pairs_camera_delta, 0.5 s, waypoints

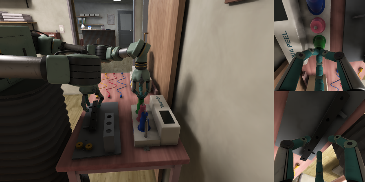R -246 83 774, -2 91 42, -98 7 -19, 56, tips 0 -36 147, 31 18 146, -31 18 147. L 22 25 754, 1 91 42, -87 21 -45, 2, tips 0 8 145, 9 -4 146, -7 -4 146. Base. Camera 475, 2 -91 -42

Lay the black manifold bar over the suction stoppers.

R: position x=+0 y=+0 z=+0 grip=+1 thumb thumb_x=+0 thumb_y=+0 thumb_z=+0 index index_x=+0 index_y=+0 index_z=+0 middle middle_x=-1 middle_y=+0 middle_z=+0 | L: position x=-1 y=+19 z=+8 grip=+15 thumb thumb_x=+0 thumb_y=-18 thumb_z=-11 index index_x=-25 index_y=+14 index_z=-18 middle middle_x=+25 middle_y=+15 middle_z=-19
